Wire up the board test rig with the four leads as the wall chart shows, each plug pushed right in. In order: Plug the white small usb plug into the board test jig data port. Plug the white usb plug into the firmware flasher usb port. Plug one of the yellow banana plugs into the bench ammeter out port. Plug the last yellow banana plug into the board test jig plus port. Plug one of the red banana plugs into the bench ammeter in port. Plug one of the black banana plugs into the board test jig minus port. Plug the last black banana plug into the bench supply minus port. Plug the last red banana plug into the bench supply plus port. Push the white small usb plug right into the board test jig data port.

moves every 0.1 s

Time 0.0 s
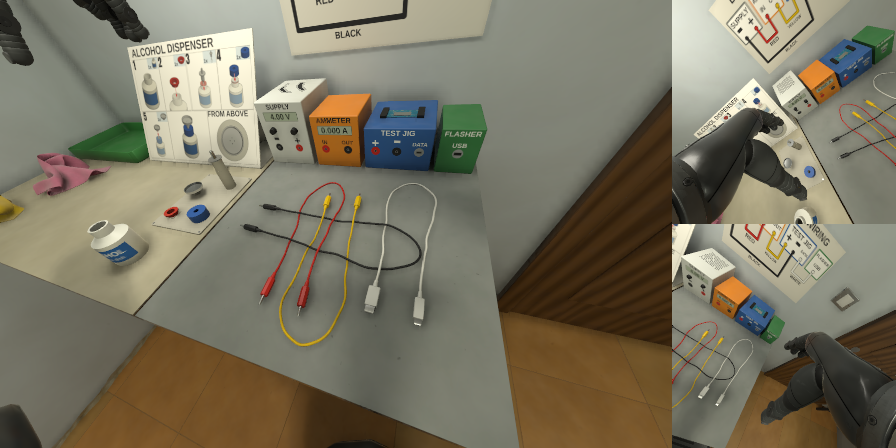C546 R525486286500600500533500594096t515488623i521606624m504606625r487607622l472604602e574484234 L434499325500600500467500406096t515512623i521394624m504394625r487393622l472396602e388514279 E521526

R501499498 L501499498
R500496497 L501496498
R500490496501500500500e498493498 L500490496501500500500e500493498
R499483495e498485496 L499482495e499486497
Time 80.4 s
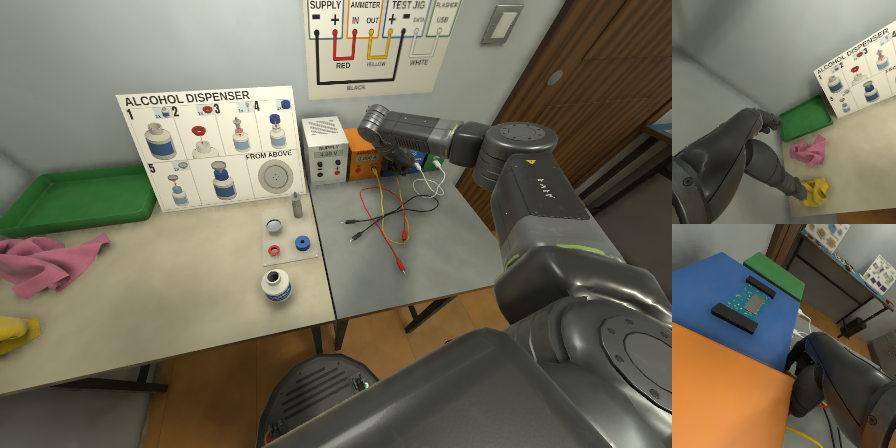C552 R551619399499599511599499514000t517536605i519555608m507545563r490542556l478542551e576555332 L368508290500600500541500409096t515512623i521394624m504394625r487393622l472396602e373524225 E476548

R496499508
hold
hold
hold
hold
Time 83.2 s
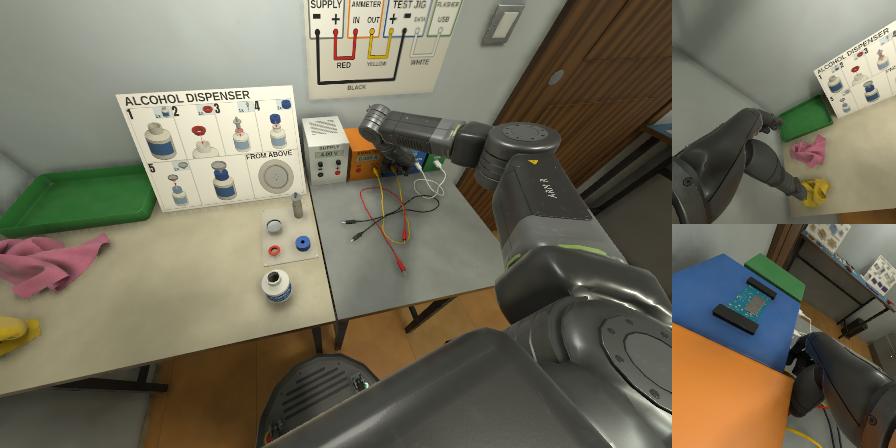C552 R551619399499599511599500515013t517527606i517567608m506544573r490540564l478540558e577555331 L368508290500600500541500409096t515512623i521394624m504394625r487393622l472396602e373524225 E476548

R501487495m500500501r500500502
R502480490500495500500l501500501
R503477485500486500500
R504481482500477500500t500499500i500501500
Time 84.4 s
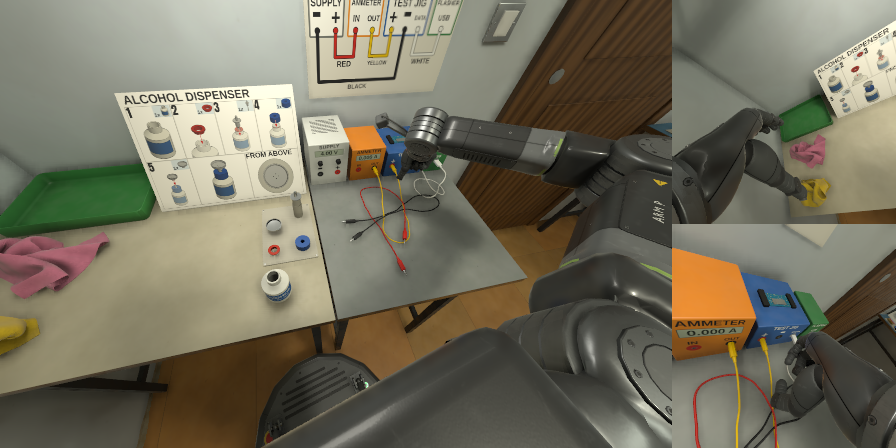C552 R553606383491599506553500585014t517527606i517568608m506544574r490540566l479539560e610549311 L368508290500600500541500409096t515512623i521394624m504394625r487393622l472396602e373524225 E476548

R501496476500468501500
R500497475500468501500
R500498474500468500500
R500499474500468500500
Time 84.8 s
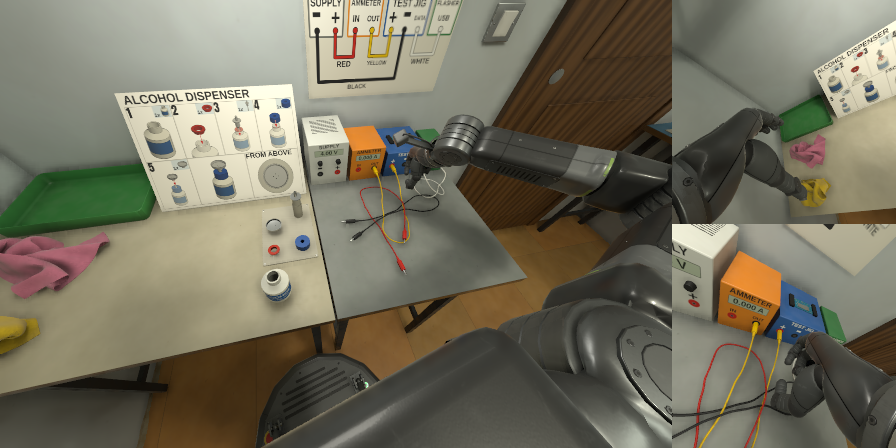C552 R553605373489599502512500599014t517527606i517568608m506544574r490540566l479539560e619551299 L369508290500600500541500409096t515512623i521394624m504394625r487393622l472396602e373524225 E476548

R500500474499468500500
R500501474499468500500
R499502474500468500500
R499503474500468500500
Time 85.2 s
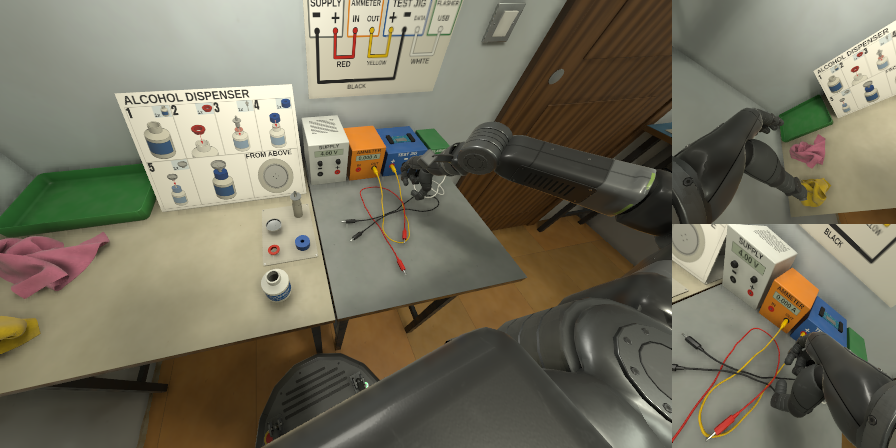C552 R553606362491599496464500593014t517527606i517568608m506544574r490540566l479539560e625551289 L368508290500600500541500409096t515512623i521394624m504394625r487393622l472396602e373524225 E476548

R498504474500467500500
R498506475500467500500
R498508477500468500500
R499509479500468500500
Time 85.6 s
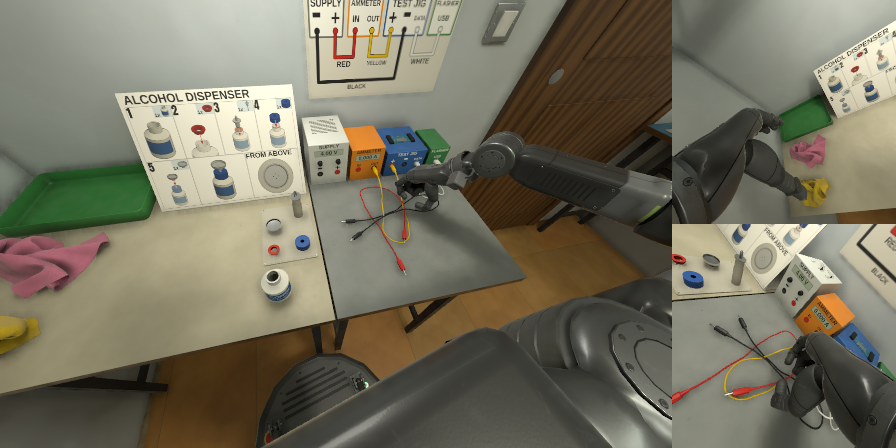C552 R552608353493600493431500573014t517527606i517568608m506544574r490540566l479539560e627552284 L368508290500600500541500409096t515512623i521394624m504394625r487393622l472396602e373524225 E476548

R499510480500467500500
R498513481500468500500
R497516482499469500500
R498519485499475500500
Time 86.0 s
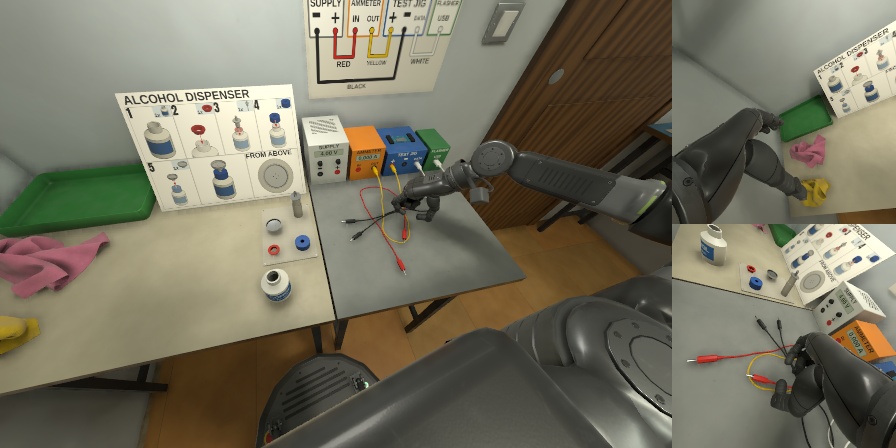C552 R552613344497600491406500533014t517527606i517568608m506544574r490540566l479539560e626552286 L368508290500600500541500409096t515512623i521394624m504394625r487393622l472396602e373524225 E476548

R499520490500485500500
R500516494
R500509497
R500502499500500500500
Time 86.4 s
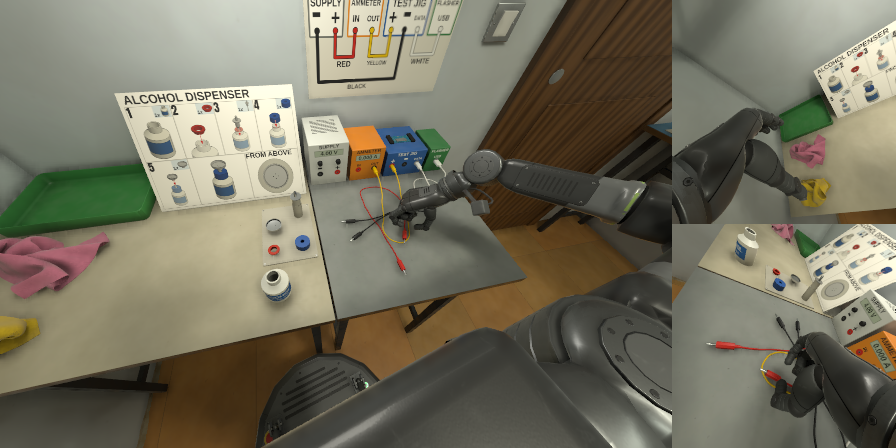C552 R552619342498599490402500520014t517527606i517568608m506544574r490540566l479539560e625552288 L368508290500600500541500409096t515512623i521394624m504394625r487393622l472396602e373524225 E476548

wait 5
R499499500
hold
hold
hold
R498507500
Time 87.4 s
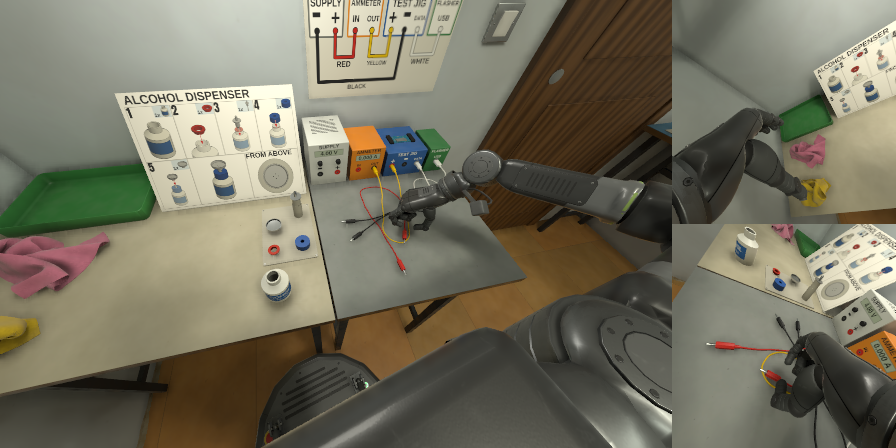C552 R551620342498599490402500520014t517527606i517568608m506544574r490540566l479539560e625552288 L368508290500600500541500409096t515512623i521394624m504394625r487393622l472396602e373524225 E476548

R497514500
R497517500
R498515500
R498511500
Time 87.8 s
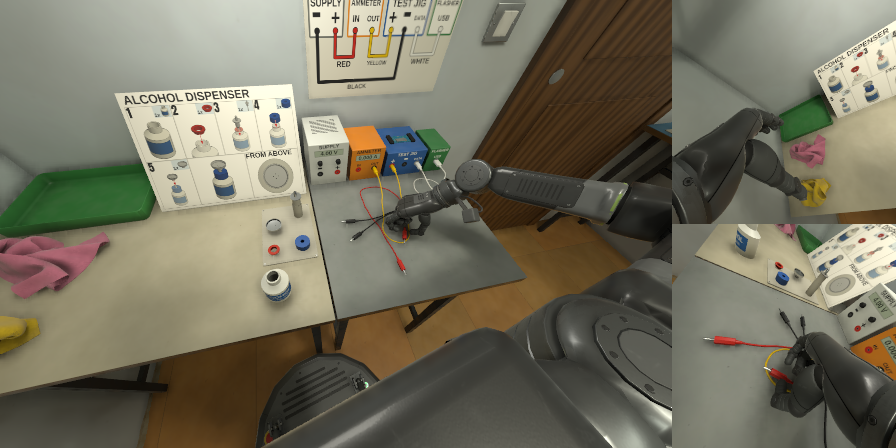C552 R550626342498599490402500520014t517527606i517568608m506544574r490540566l479539560e624552290 L368508290500600500541500409096t515512623i521394624m504394625r487393622l472396602e373524225 E476548

R497506500
R494502501
R492500501
R491499502
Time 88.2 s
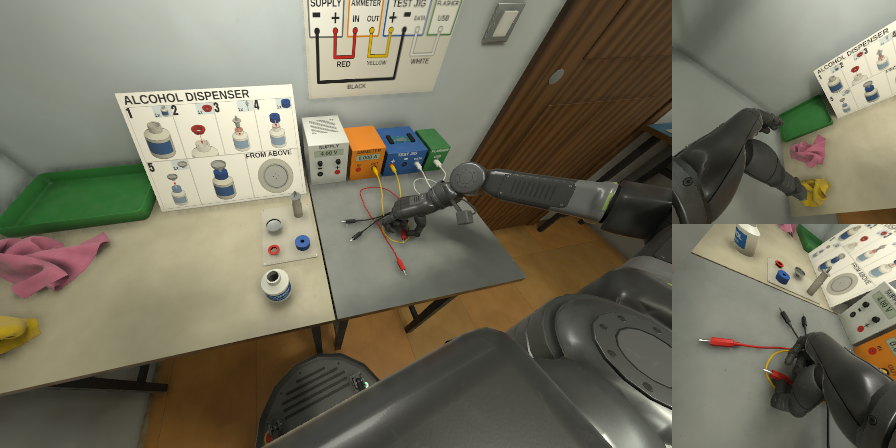C552 R548628342498599490402500520014t517527606i517568608m506544574r490540566l479539560e623553292 L368508290500600500541500409096t515512623i521394624m504394625r487393622l472396602e373524225 E476548

R491499502
R493499501
R494499500
R498499500
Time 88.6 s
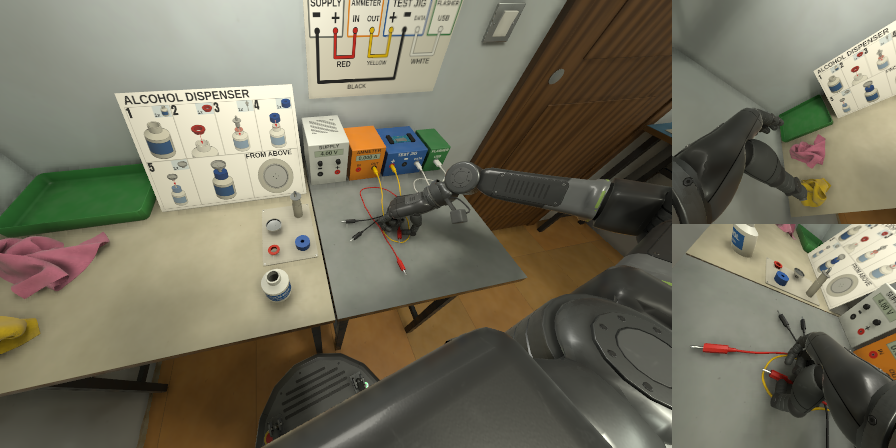C552 R545627343498599490402500520014t517527606i517568608m506544574r490540566l479539560e622553294 L368508290500600500541500409096t515512623i521394624m504394625r487393622l472396602e373524225 E476548

R501499499
R503499499
R502499499
hold
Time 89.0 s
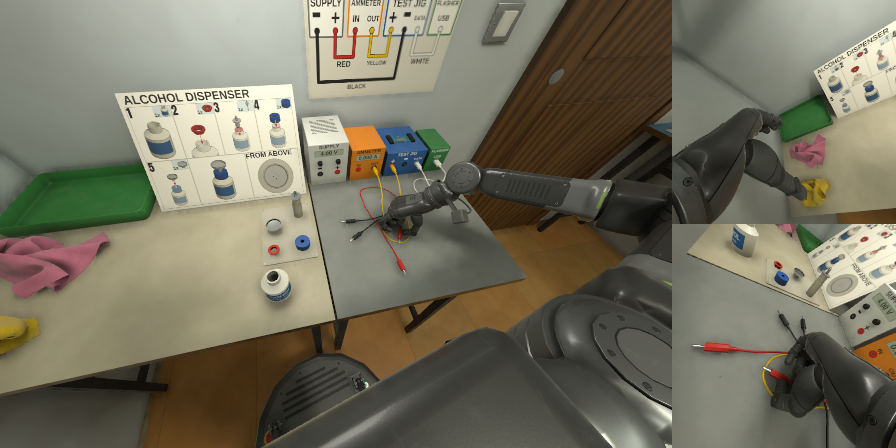C552 R546627343498599490402500520014t517527606i517568608m506544574r490540566l479539560e622553294 L368508290500600500541500409096t515512623i521394624m504394625r487393622l472396602e373524225 E476548

hold
hold
R501502498
R503504497
R503504497
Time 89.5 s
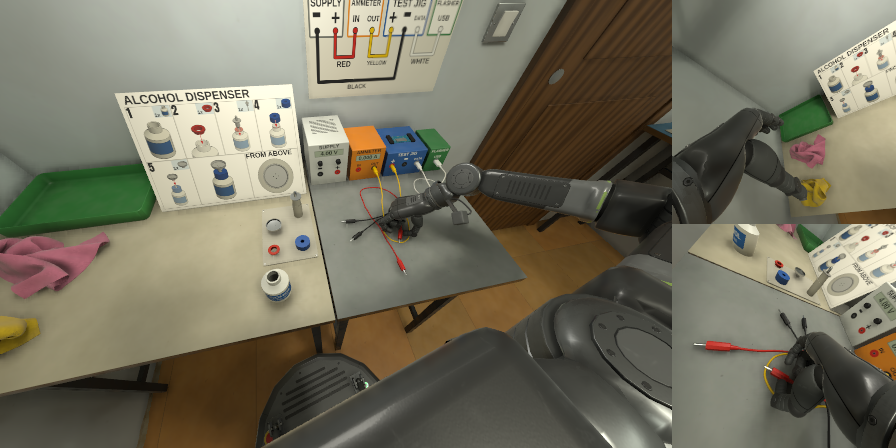C552 R547628342498599490402500520014t517527606i517568608m506544574r490540566l479539560e622553294 L368508290500600500541500409096t515512623i521394624m504394625r487393622l472396602e373524225 E476548

R501502499
hold
Rt500502500i500497500
Rt500505500i500495500
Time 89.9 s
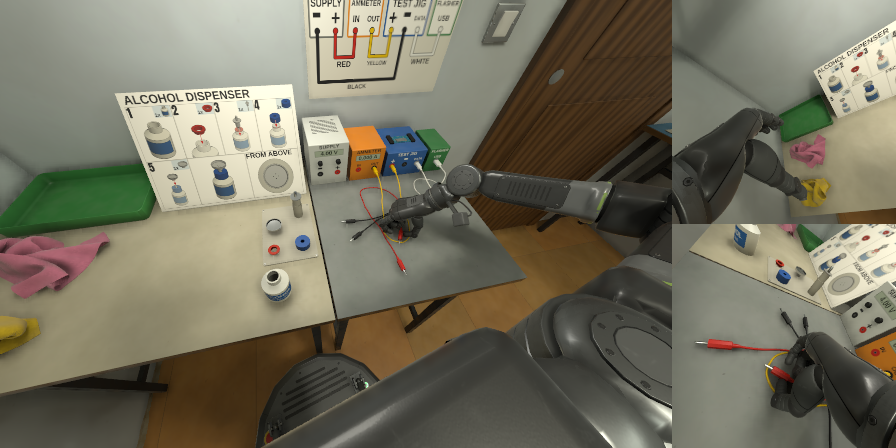C552 R547629342498599490402500520014t517527606i517567607m506544574r490540566l479539560e622553294 L369508290500600500541500409096t515512623i521394624m504394625r487393622l472396602e373524225 E476548

hold
Ri500495500
Rt500503500i500495500
hold
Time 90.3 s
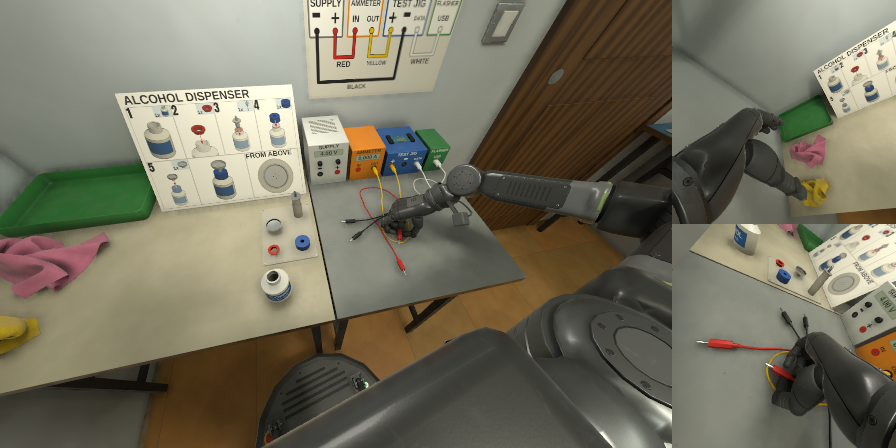C552 R547629342498599490402500520007t517530606i518561608m506544574r490540566l479539560e622553294 L368508290500600500541500409096t515512623i521394624m504394625r487393622l472396602e373524225 E476548

Rt500503500i500495500
Rt500504500i500495500
hold
Rt501500500i500499500
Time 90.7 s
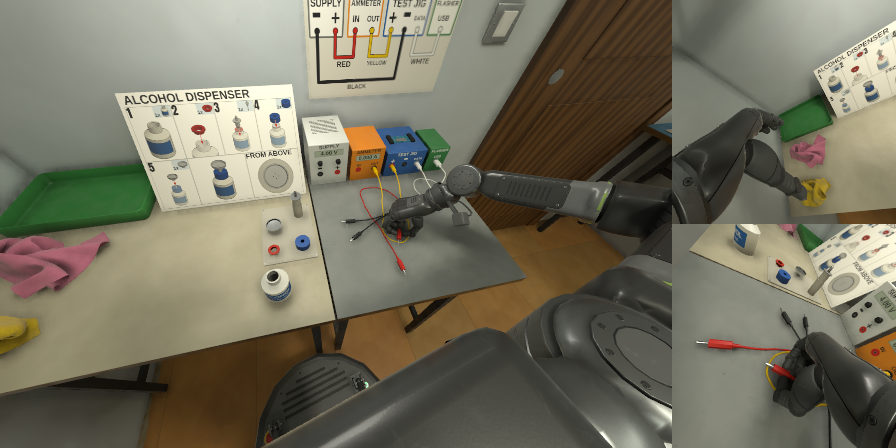C552 R547629342498599490402500520003t517533606i518557608m506544574r490540566l479539560e622553294 L368508290500600500541500409096t515512623i521394624m504394625r487393622l472396602e373524225 E476548

Rt501508496i501492496m500500499r500500498l500501499
Rt502516492i503485491m500500497r500500497l501500497
Rt503521487i505481486r500500497l501500497
Ri504482487m500500497r500500497l501500497
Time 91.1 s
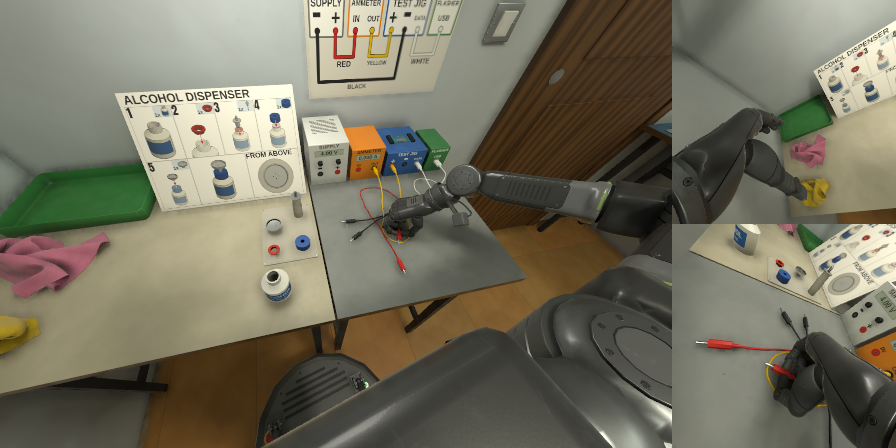C552 R547629342498599490402500520000t518535605i519555607m507544572r490540564l479539557e622553294 L368508290500600500541500409096t515512623i521394624m504394625r487393622l472396602e373524225 E476548

Rt502520488i504481487m500500497r500500497l501500497
Rm500500497r500500497
R500495500m500500497r500500497l500500498
R499488500
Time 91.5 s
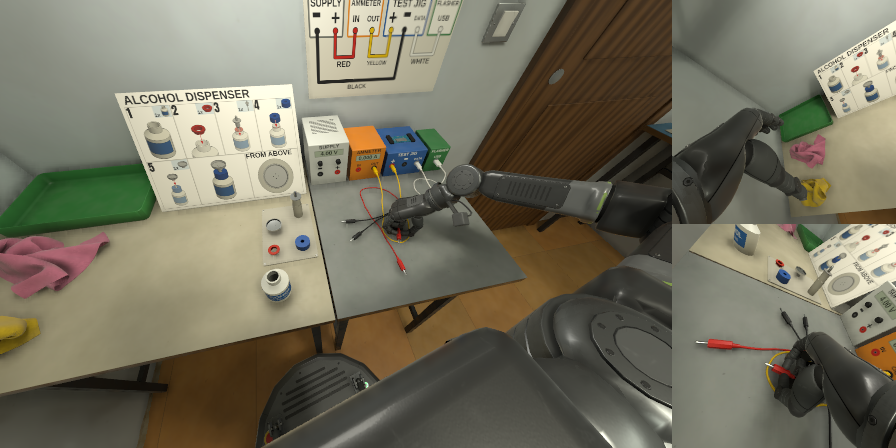C552 R547629342498599490402500520000t517536605i519556607m507544568r490540560l479539554e622553293 L368508290500600500541500409096t515512623i521394624m504394625r487393622l472396602e373524225 E476548

R496475505501502500500t503519488m500500497r500501497l500501498
R492463511500506500500
R489462515500514500500i504480485m500500497l500501498
R489472515500523500500
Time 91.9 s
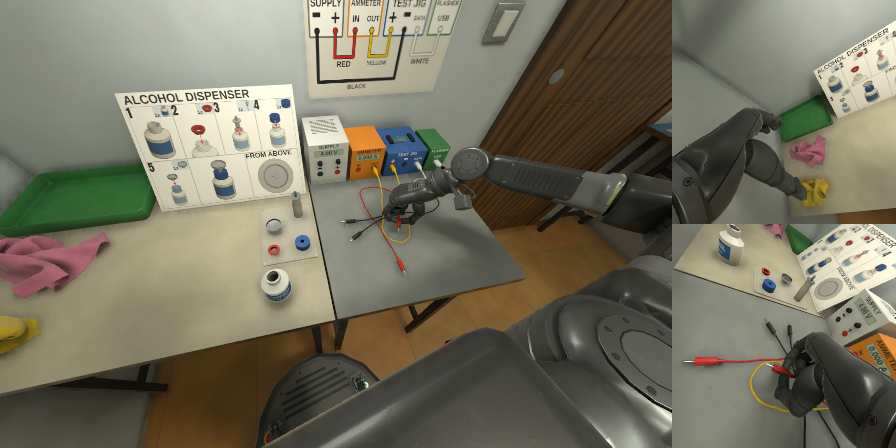C552 R544617346497600490404500529000t517536605i519556608m507544565r490540557l479540552e623552293 L369508290500600500541500409096t515512623i521394624m504394625r487393622l472396602e373524225 E476548

R491483513500530500500m500501498r499501499l500501499
R492489513500532500500
R491491513500533500500
R490493513500533500500r500502499l500501500
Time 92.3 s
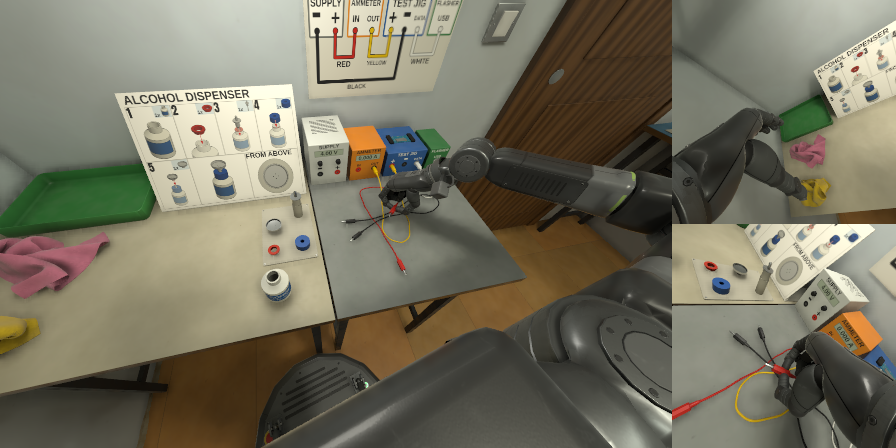C552 R541612351494600492424500564000t517536605i519555607m507545563r490541556l478541551e623552292 L369508290500600500541500409096t515512623i521394624m504394625r487393622l472396602e373524225 E476548

R490495513500533500500
R491496513500532500500
R491497513501532500500
R491499513501533500500
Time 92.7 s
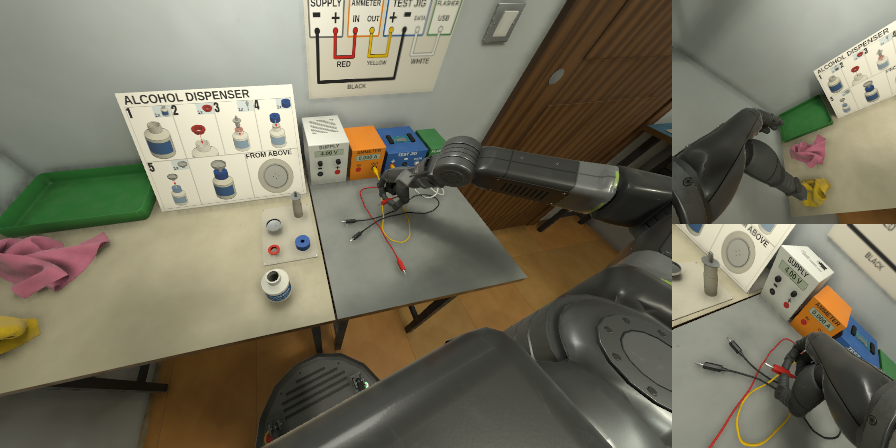C552 R537610356491600495458500591000t517536605i519555607m507545563r490543556l478542551e620552297 L369508290500600500541500409096t515512623i521394624m504394625r487393622l472396602e373524225 E476548

R491500513501533501500e481498527
R491500513500533501500e478498529
R492500513500533500500
R492503511500533500500
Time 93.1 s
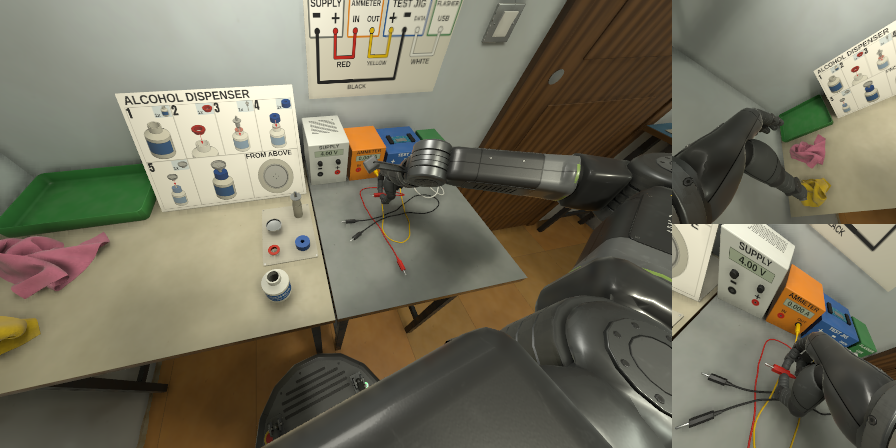C552 R534611361489599500496500600000t517536605i519555608m507545563r490543556l478542551e612552308 L368508290500600500541500409096t515512623i521394624m504394625r487393622l472396602e373524225 E476548

R492503511500532500500
R493504510500533500500
R493504510500533500500e464502529
R493504509500533499500
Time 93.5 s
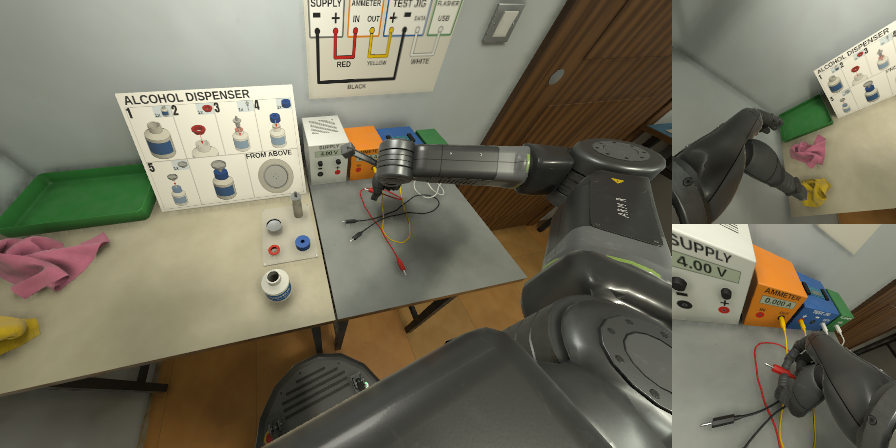C552 R531612366490599504539500592000t517536605i519556608m507545563r490543556l478542551e600554319 L368508290500600500541500409096t515512623i521394624m504394625r487393622l472396602e373524225 E476548

R494504509500532499500
R495504507500532500500
R496505507500532500500
R496505506500532500500
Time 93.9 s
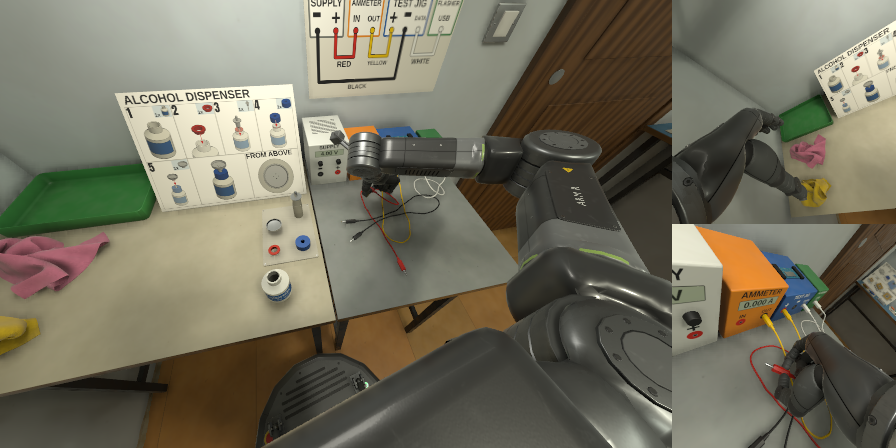C552 R529614369493599508574500567000t517536605i519556608m507545563r490543556l478542551e587556327 L368508290500600500541500409096t515512623i521394624m504394625r487393622l472396602e373524225 E476548

R496505506500532500500e469507513
R497505506500531500500e471503511
R498506507500525500500e475499509
R498507507500516500500t504519489e480497507
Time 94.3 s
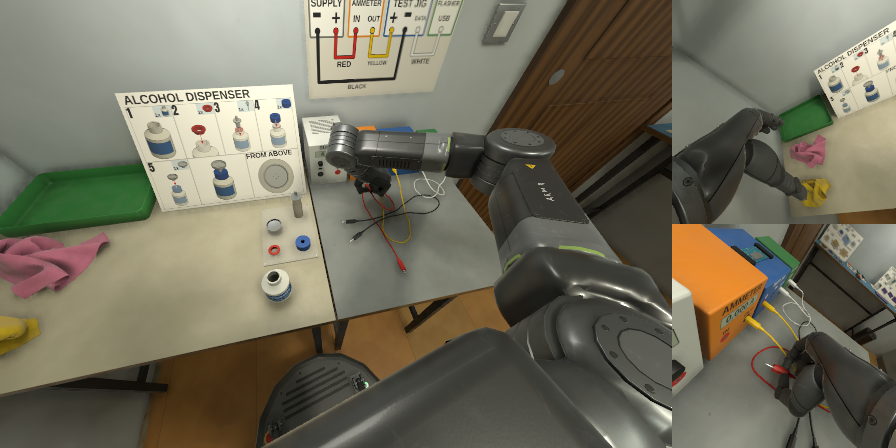C552 R528617372497599510595500530000t517536605i519556608m507545563r490543556l478542551e576558332 L369508290500600500541500409096t515512623i521394624m504394625r487393622l472396602e373524225 E476548

R499506506500508500500
R500503503
hold
hold
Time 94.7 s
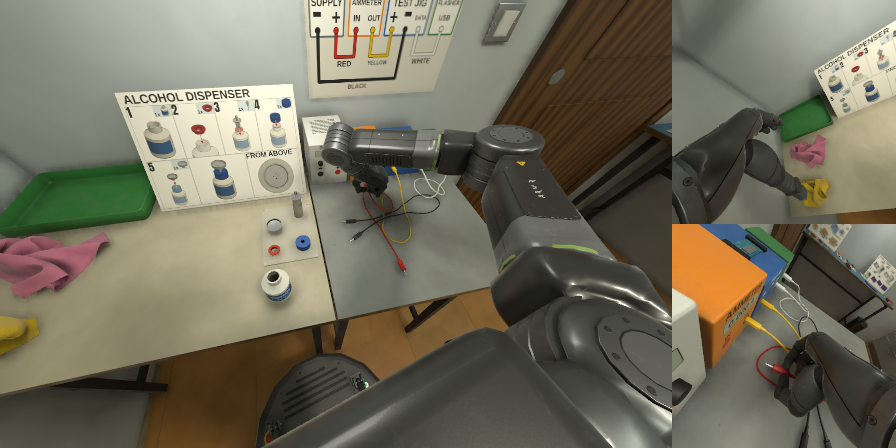C552 R527619374498599510598500520000t517536605i519555608m507545563r490543556l478542551e573557332 L369508290500600500541500409096t515512623i521394624m504394625r487393622l472396602e373524225 E476548

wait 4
R501499500
hold
hold
R501499499
R500499503500501500500
R498498511500502500500
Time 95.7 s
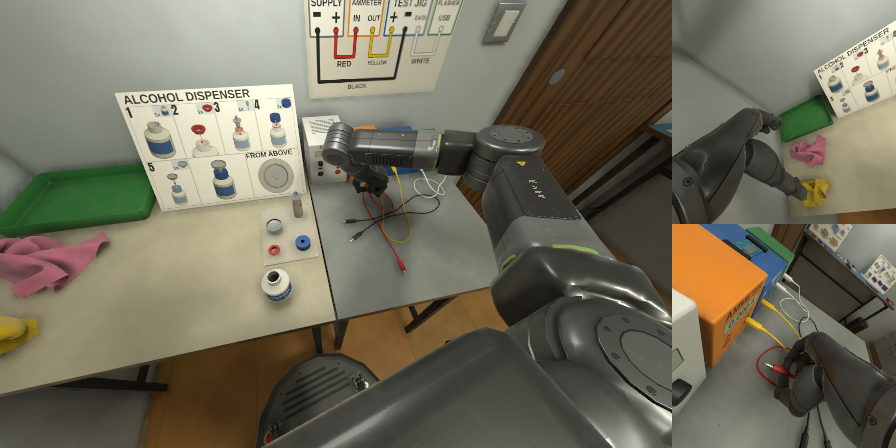C552 R527619374498599510598500520000t517536605i519555608m507545563r490543556l478542551e573557332 L369508290500600500541500409096t515512623i521394624m504394625r487393622l472396602e373524225 E476548

R495498519500503500500
R494498524
R494499524500502500500
R496499521
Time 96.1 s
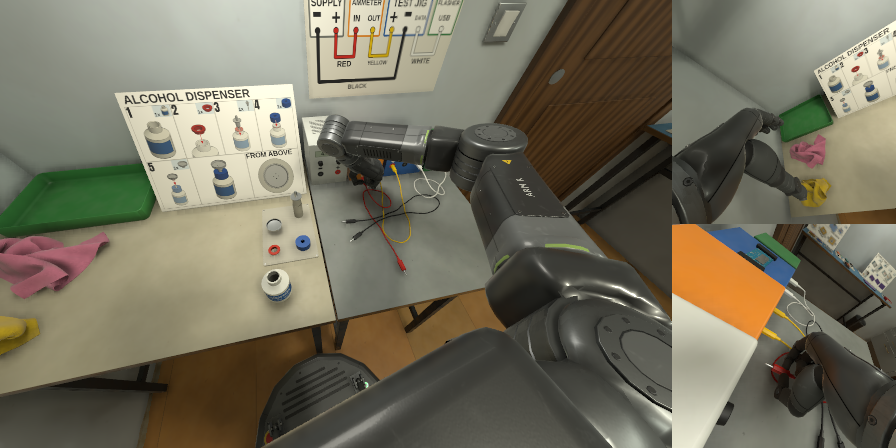C552 R525619383498600509599500516000t518536605i519555608m507545563r490543556l478542551e566558334 L369508290500600500541500409096t515512623i521394624m504394625r487393622l472396602e373524225 E476548

R497499516
R499499511
R499498507
R500499505
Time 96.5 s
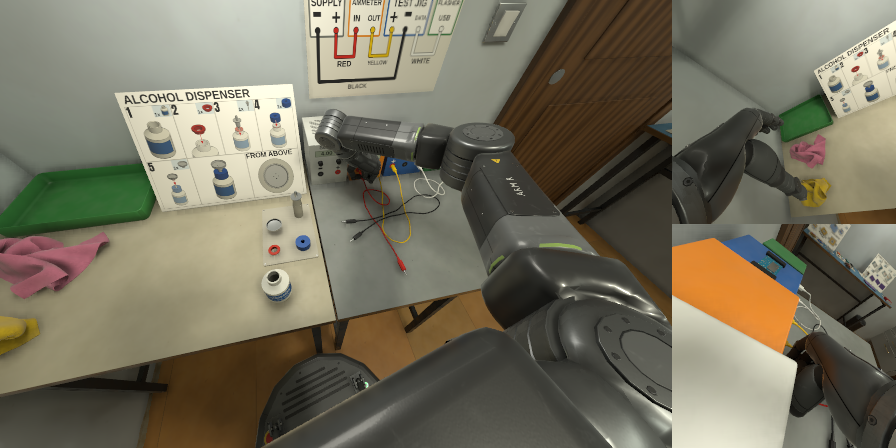C552 R524619388499600509599500516000t518536605i519555608m507545563r490543556l478542551e562558335 L369508290500600500541500409096t515512623i521394624m504394625r487393622l472396602e373524225 E476548

R500499504
R500499503
hold
hold
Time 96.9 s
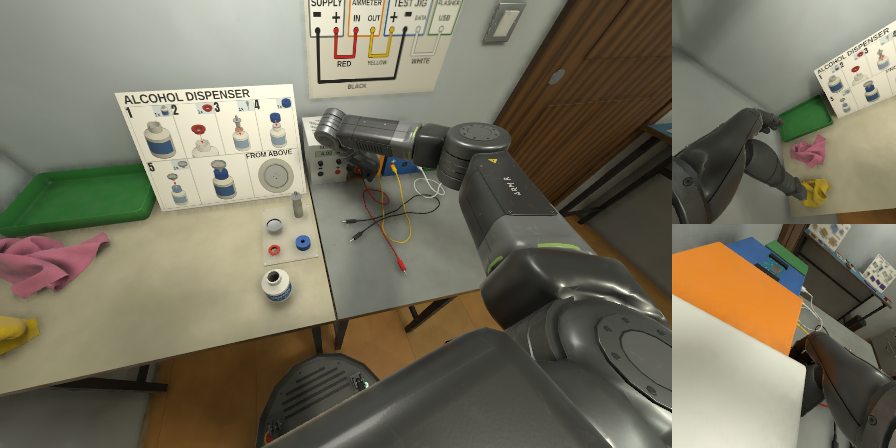C552 R524619390499600510599500516000t517536605i519555608m507545563r490543556l478542551e561558335 L369508290500600500541500409096t515512623i521394624m504394625r487393622l472396602e373524225 E476548

hold
R499499502
R498499504
R497500505
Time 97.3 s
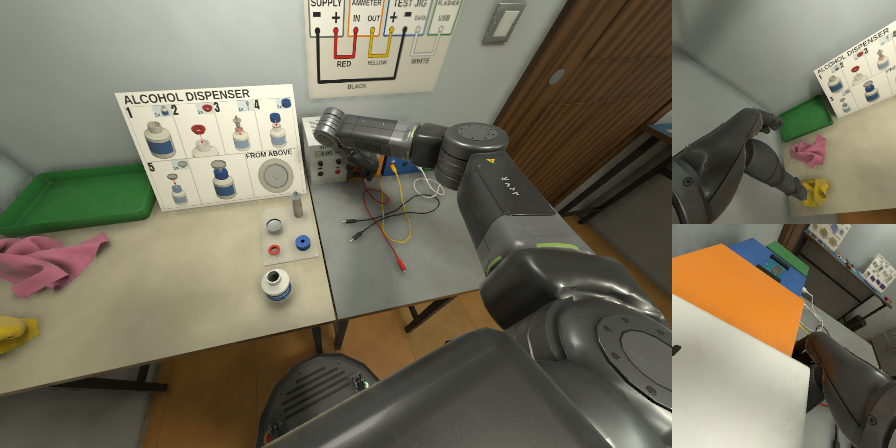C552 R523619391498600510599500516000t517536605i519555608m507545563r490543556l478542551e560558335 L369508290500600500541500409096t515512623i521394624m504394625r487393622l472396602e373524225 E476548

R497500505
R497499505
R497499507
R497499508e492496501
